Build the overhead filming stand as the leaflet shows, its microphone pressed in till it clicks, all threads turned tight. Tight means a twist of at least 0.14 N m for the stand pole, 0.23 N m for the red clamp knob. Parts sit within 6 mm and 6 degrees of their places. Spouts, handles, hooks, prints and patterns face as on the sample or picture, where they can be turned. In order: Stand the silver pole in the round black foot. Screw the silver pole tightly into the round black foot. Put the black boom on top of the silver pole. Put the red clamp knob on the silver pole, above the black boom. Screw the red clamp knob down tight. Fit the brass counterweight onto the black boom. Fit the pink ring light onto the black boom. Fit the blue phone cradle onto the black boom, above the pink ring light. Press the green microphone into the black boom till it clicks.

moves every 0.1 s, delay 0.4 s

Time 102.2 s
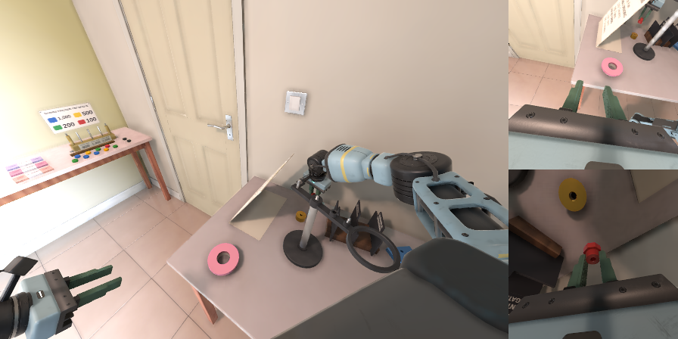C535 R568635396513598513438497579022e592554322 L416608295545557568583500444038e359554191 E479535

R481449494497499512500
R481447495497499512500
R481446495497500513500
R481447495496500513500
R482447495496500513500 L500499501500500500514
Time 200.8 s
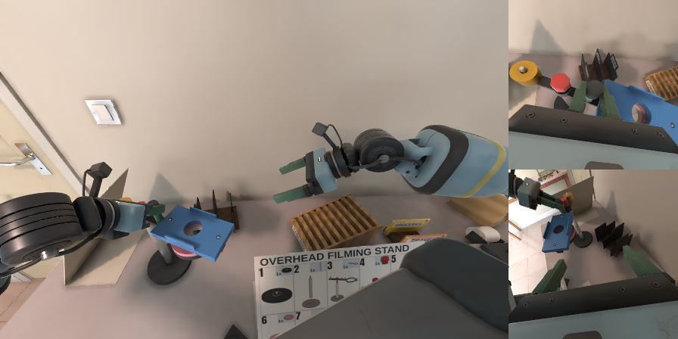C535 R514570333420557519524500597105e629543291 L435582325516565574598498481025e367557236 E479535

L500496499
L500492499
L500484497
L499476495
L498469493500499500500
L498464493e499479499
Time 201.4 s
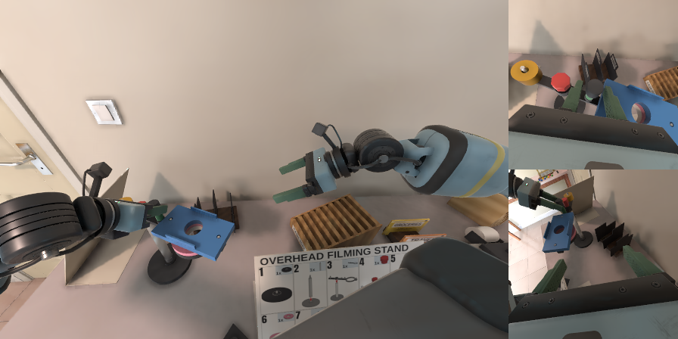C535 R514570333420557519524500597105e629543292 L435581325516565574598498481039e367556236 E479535

L499459495e500476500
L499457497e502476502
L500458499e503478504
L500462500e504481505
L500472500e503486504
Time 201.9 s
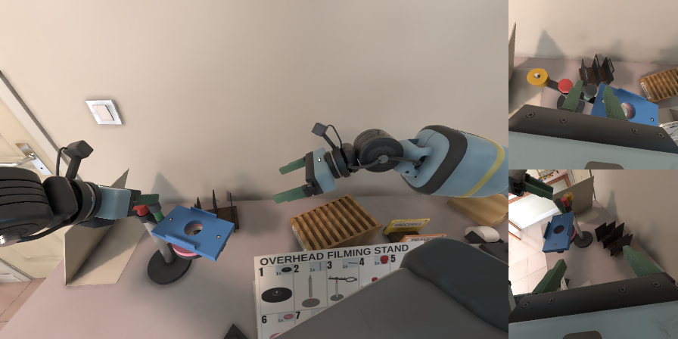C535 R514570333420557519524500597105e629543292 L434566322515565574598498482039e366547236 E479535

L500482500
L500493501
L500496501
hold
hold
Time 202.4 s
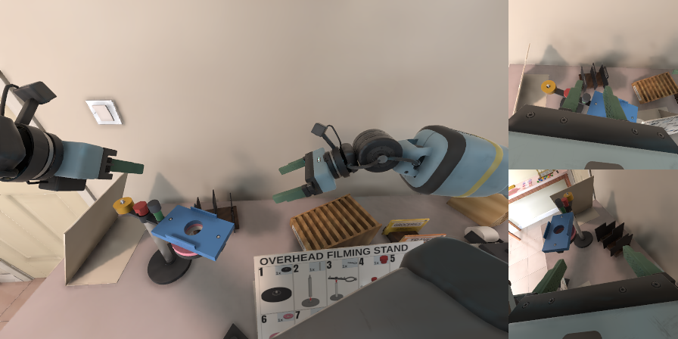C535 R514570333420557519524500597105e628543292 L434547321515565574598498481039e368538238 E479535

hold
hold
hold
hold
hold
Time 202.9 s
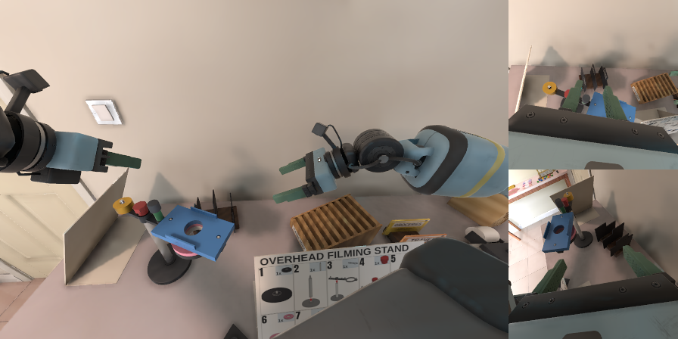C535 R514570333420557519524500597105e629543292 L434545321515565574598498482039e368537238 E479535

hold
hold
hold
hold
hold
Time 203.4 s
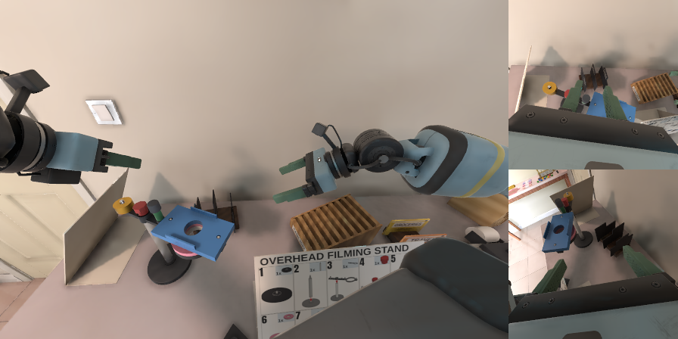C535 R514570333420557519524500597105e629543292 L434545321515565574598498481039e368537238 E479535

done
